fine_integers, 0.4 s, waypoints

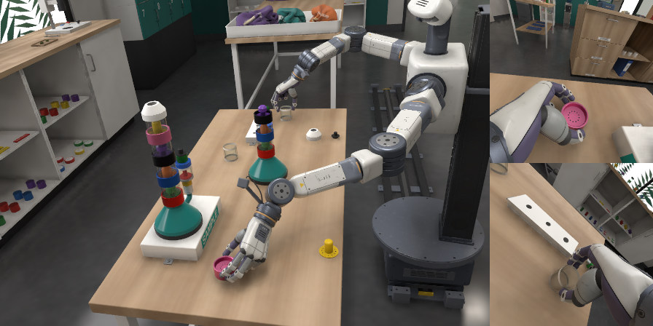R 618 -15 54, 0 0 -100, 96 28 0, 49, tips 15 16 124, 24 80 126, 6 80 125, -10 40 65, -21 39 59. L 493 917 29, 66 29 -69, 40 -92 0, 61, tips 15 -9 124, 23 -85 125, 6 -86 125, -10 -40 66, -21 -39 59. Camera 95 1601 756, 37 -79 -49, -93 -37 -10
61790,-1509,5414,-18851,-25103,-11,4948,1512,1566,12441,2365,8013,12557,648,8014,12526,-988,4013,6550,-2138,3916,5897,49340,91693,2895,-26975,-5594,-11458,6092,1502,-930,12448,2342,-8471,12532,607,-8573,12505,-987,-4035,6585,-2086,-3939,5917

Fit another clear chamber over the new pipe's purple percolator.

61784,-1505,4814,-18823,-25063,-15,4925,1512,1466,12441,2365,7913,12557,648,7914,12526,-988,4013,6650,-2052,3913,5942,49377,91656,2173,-26978,-5593,-11454,5848,1464,-955,12450,2439,-8360,12533,634,-8351,12505,-990,-4037,6549,-2110,-3925,6011
